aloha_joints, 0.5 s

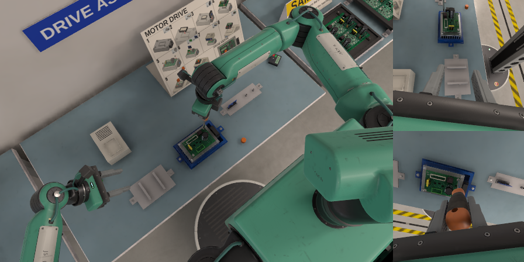R joints 77 25 -81 118 -99 98 67, 449 -34 215, 1 0 -100, 42 -91 1, 33. L joints 60 83 -71 116 -52 67 -81, 425 312 223, -13 -72 -68, -98 18 -1, 48. Torso joints 734. Base. Camera 174 228 1064, 27 -22 -94, -62 -79 1
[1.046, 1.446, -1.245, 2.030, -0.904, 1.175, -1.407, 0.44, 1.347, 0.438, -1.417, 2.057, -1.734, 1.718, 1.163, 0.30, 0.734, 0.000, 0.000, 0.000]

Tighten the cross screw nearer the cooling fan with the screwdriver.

[1.045, 1.445, -1.246, 2.029, -0.905, 1.174, -1.408, 0.44, 1.401, 0.447, -1.475, 2.061, -1.707, 1.659, 0.061, 0.11, 0.734, 0.000, 0.000, 0.000]
